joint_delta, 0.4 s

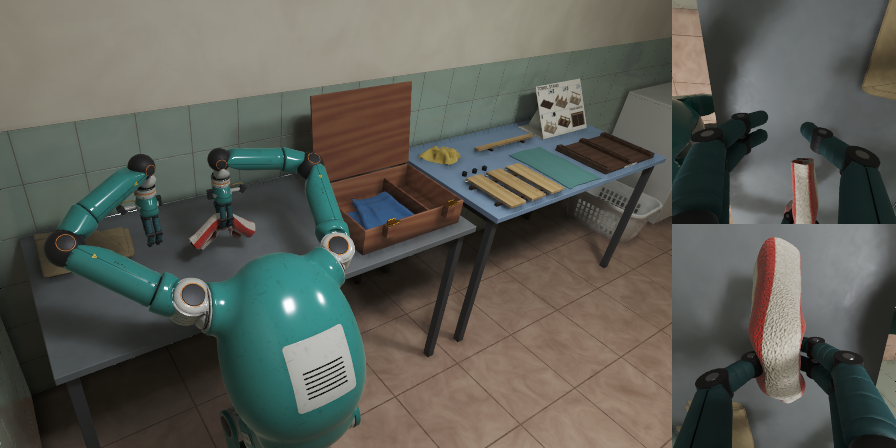R joints 148 49 -80 95 118 -96 -98, 463 -17 168, 1 -1 -100, -100 5 -1, 17, tips 0 -20 145, 12 14 146, -12 14 146. L joints 155 86 -84 111 -55 107 63, 414 232 218, -1 1 -100, 100 0 -1, 36, tips 0 27 145, 12 -26 147, -12 -26 146. Torso joints 294. Base. Camera -911 523 1153, 67 -49 -55, -55 -83 8

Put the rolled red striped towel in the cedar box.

R531523502488529471614485t500503499i500497499m500498499 L500500500500500500500499t500500500i500500500m500500500 B500500500
